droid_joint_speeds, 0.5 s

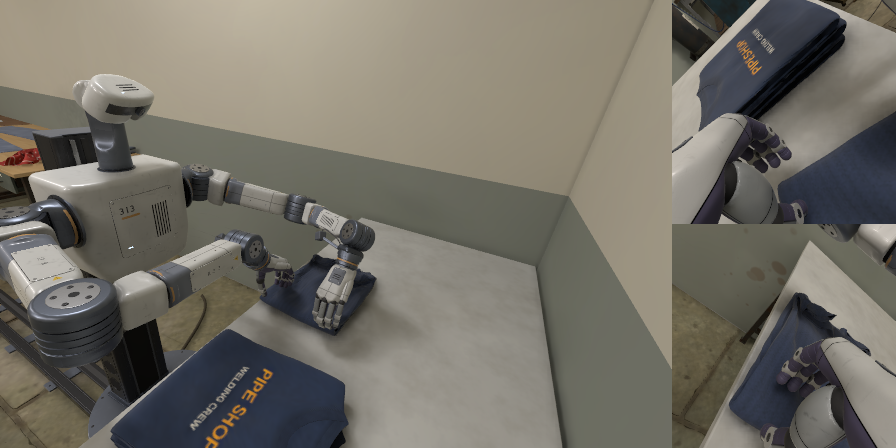R joints 89 15 -94 105 84 -48 6, 423 135 61, 1 4 -100, 9 100 4, 44, tips 15 17 124, 21 76 125, 4 76 125, -12 77 122, -27 79 110. L joints 75 30 -66 69 102 -82 -60, 614 117 61, 0 4 -100, 8 100 4, 44, tips 15 -17 124, 21 -76 125, 4 -76 125, -13 -77 121, -28 -79 110. Torso joints 581. Base. Camera 857 -455 615, -35 83 -42, 90 42 8

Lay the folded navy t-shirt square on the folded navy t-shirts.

[-0.07, 0.00, -0.02, -0.01, -0.08, 0.09, 0.00, 0.58, 0.000, 0.003, 0.000, 0.000, -0.002, 0.000, 0.000, -0.002, 0.000, 0.000, 0.000, 0.000, 0.000, 0.000, 0.000, 0.00, 0.00, -0.07, -0.02, -0.02, 0.02, -0.03, 0.56, 0.000, 0.000, 0.000, 0.000, 0.000, 0.000, 0.000, 0.000, 0.000, 0.000, 0.000, 0.000, 0.000, 0.000, 0.000, 0.004, 0.000, 0.000, 0.000]
